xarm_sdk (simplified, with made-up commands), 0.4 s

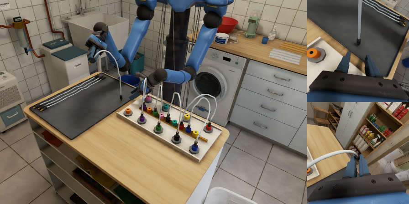R 636 -354 333, 93 14 -33, 33 -67 66, 13. L 497 -193 53, 4 -70 -71, -100 -6 0, 44. Base. Camera 1554 90 820, -79 -12 -60, -18 98 5
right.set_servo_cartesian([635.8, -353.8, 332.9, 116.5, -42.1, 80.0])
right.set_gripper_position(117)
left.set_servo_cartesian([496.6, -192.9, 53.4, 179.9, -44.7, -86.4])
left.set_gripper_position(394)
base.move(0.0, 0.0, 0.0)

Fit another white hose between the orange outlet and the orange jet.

right.set_gripper_position(1)
left.set_servo_cartesian([500.5, -225.8, 43.6, 174.6, -44.4, -78.7])
left.set_gripper_position(304)
base.move(0.0, 0.1, 0.0)
